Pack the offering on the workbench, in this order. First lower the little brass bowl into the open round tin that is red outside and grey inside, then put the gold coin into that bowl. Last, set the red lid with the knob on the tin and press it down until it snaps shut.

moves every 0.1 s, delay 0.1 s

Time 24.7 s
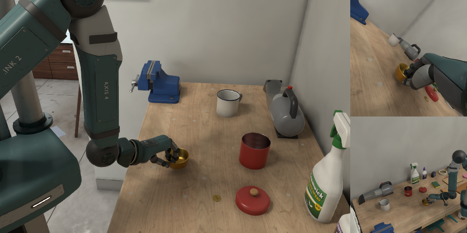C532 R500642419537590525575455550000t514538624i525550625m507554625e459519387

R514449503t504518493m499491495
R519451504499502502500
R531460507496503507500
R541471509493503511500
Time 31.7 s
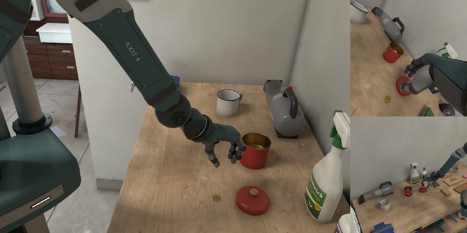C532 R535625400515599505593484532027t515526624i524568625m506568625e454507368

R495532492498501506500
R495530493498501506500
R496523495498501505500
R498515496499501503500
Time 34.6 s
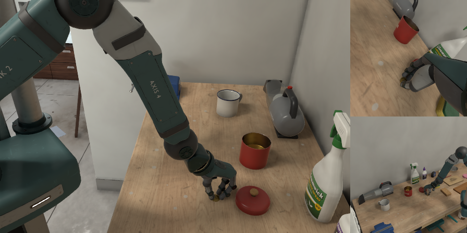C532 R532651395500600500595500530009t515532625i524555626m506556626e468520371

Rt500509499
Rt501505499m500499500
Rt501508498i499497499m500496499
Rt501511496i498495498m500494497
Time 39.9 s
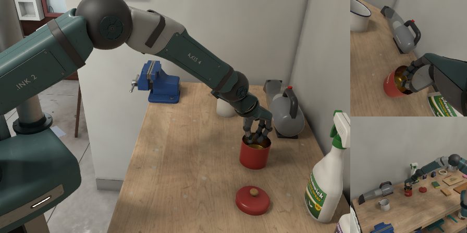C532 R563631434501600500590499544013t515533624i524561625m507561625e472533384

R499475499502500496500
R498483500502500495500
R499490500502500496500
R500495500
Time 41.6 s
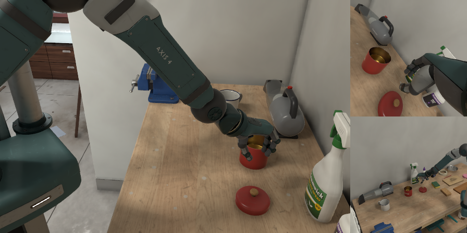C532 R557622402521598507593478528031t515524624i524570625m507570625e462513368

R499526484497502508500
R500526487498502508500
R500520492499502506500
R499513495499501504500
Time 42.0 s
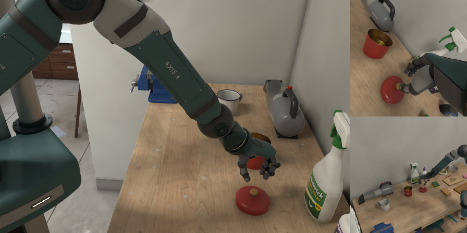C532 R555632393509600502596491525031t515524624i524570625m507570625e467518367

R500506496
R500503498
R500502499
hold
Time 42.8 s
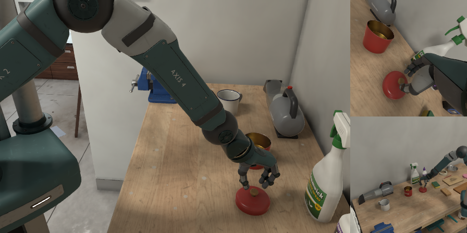C532 R555637391503600501597497523031t515524624i524570625m507570625e469520366

R501507500500500501500
R502514500499500503500
R502517500
R501515500500500501500
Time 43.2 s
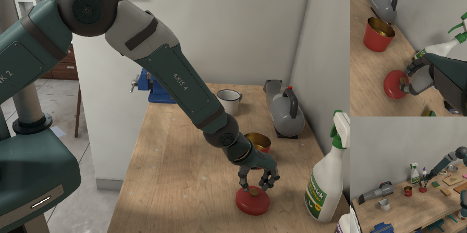C532 R555641391501600500597499523031t515524624i524570625m507570625e471522367

R499508500
hold
hold
Rt500504500i500496500m500495500
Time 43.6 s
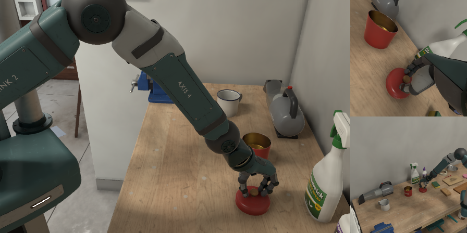C532 R556645391500600500597500523031t515524624i524570625m507570625e473525367

hold
Ri500495500
Rt500503500i500495500m500495500
Ri500495500m500495500
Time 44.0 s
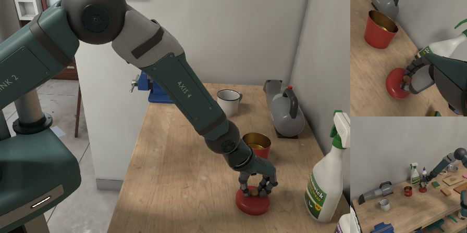C532 R556645391500600500597500523023t515528624i524567626m507565625e472525367

Rt500503501i500494500m500495500
Rt500498500i500494499m500495500
R500501500t500498500i500493499m500495500
Ri500494500m499500500
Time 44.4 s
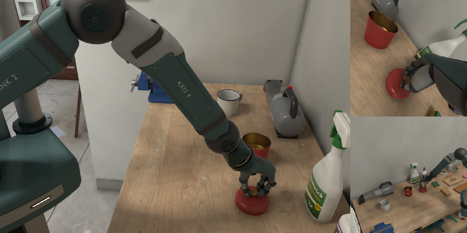C532 R555644391500600500597500523017t515528624i524560625m507560626e472525367

hold
Ri500495500m500502500
Rt500502500i500499500m500499500
Rt501508499i499497499m500496499
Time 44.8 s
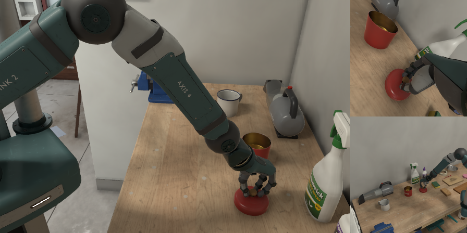C532 R556644391500600500597500523017t515525624i524555626m506560625e472525367

Rt501515497i498496498m500493498
Rt502517495i498493497m500493497
Ri498492497
Rt502516496i498491497m499493497
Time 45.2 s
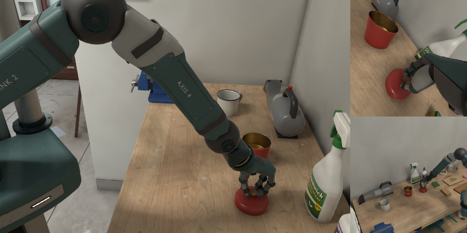C532 R555645391500600500597500523013t515529624i523556625m507558625e472525367

hold
Rt501516496
R500499499
R500490500
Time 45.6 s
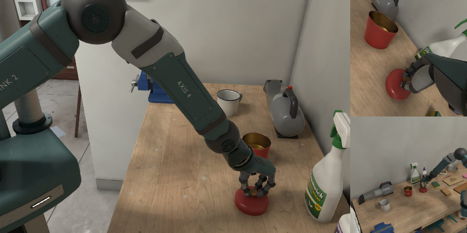C532 R555644391500600500597500523012t515529624i523555626m506557625e472525367

R501478502500500499500
R501465506501499497500
R501457509501498496500
R502453512501498495500
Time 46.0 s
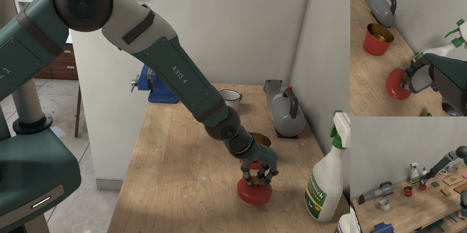C532 R556633393503600501597497524012t515529624i523555626m506557625e469520367

R503453516502497494500
R504463526502496493500
R506475537503494491500
R509488545502493493500
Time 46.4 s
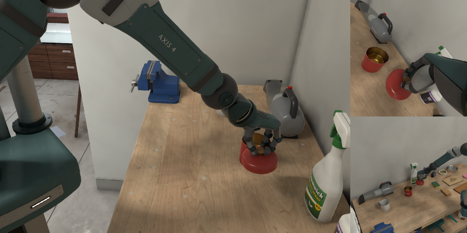C532 R558615402513599504595486529012t515529624i523555626m506557625e460511367

R511496548501493496500
R512499549500493502500
R512500549497494507500
R510504542496495510500
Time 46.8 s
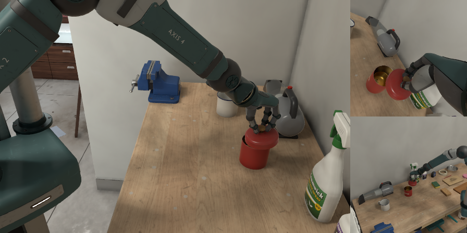C532 R563613423514599506591485539012t515529624i523555626m506557625e463516375

R507509532496496510500
R504512518497498507500
R501511506498499503500
R500507501499500501500
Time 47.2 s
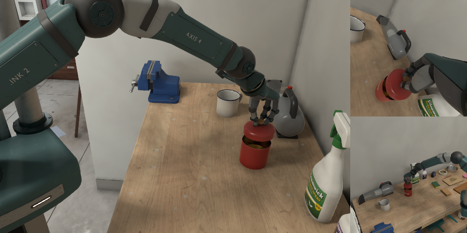C532 R566618434501600501590499544012t515529624i523555626m506557625e469527382

R499504500
R500502500500500500500
hold
hold
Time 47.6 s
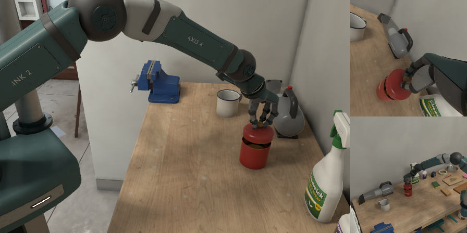C532 R566620434500600500590500544012t515529624i523555626m506557625e470529383

hold
R499504500
R499510501
R500512501
R500511501
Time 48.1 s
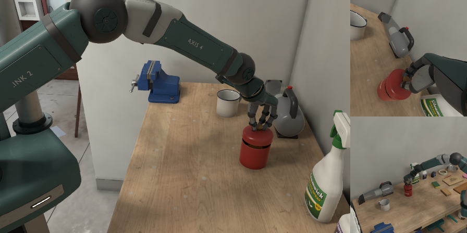C532 R566622435500600500590500544012t515529624i523555626m506557625e470530383

R500510500
R500510500
R500510500
R500509500
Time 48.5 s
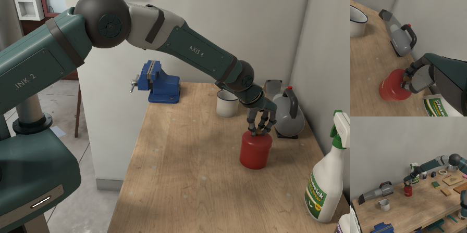C532 R566626435500600500590500544012t515529624i523555626m506557625e471532384

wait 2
R500503500
hold
R500504500
R500509500
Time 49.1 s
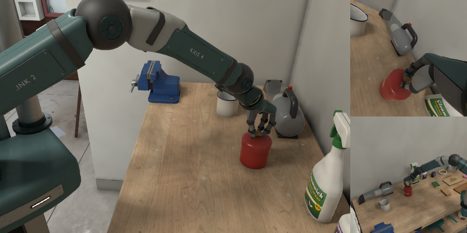C532 R566628435500600500590500544012t514529624i523555626m506557625e472533384

R500514500
R500517500
R500518500
R500515500
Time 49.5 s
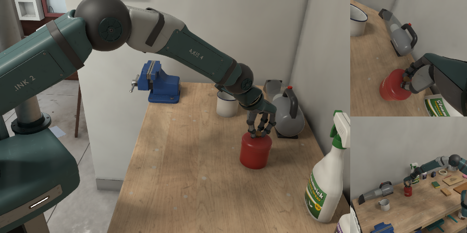C532 R566628435501600501590499544012t514529624i523555625m506557625e472534384

R500510500
R500507500
R500504500t502512497i499494498m500495498
R499503500t501504499i500498499m500498499
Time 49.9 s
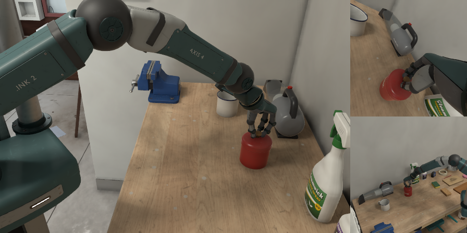C532 R566628435500600500590500544012t514529624i523554625m506557625e472534384

R499502500t500499500i500501500m500501500
Rt500497500i500503500m500503500
R500501500t500495500i500505500m500505500
Rt501485500i500522500m500518500
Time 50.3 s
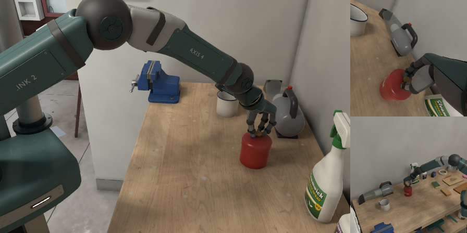C532 R566628435500600500590500544014t514528624i523556625m506558625e472533384

Rt501484500i501522499m500517500
Rt501489500i500520499m501512500
Rt500501500i500506500
Rt500505500i500498500m501499500
